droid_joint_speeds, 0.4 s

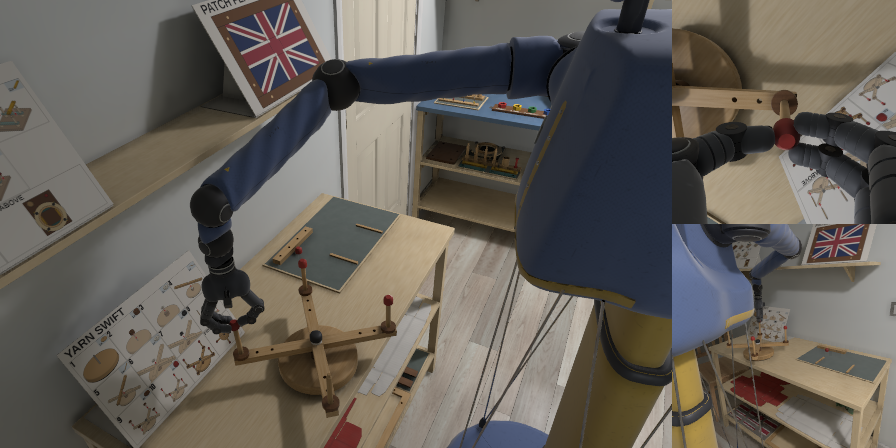R joints 88 -7 -111 64 -69 8 135, 808 239 196, -1 2 -100, 89 46 0, 13, tips 0 -19 158, 15 18 161, -15 15 160. Torso joints 947. Base. Camera 283 993 1112, 25 -78 -58, -96 -28 -4

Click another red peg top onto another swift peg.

[0.00, 0.00, 0.00, 0.01, 0.01, -0.02, 0.01, 0.84, 0.000, -0.019, 0.003, 0.000, 0.017, 0.003, 0.000, 0.021, 0.002, 0.000, 0.000, 0.000, 0.000]
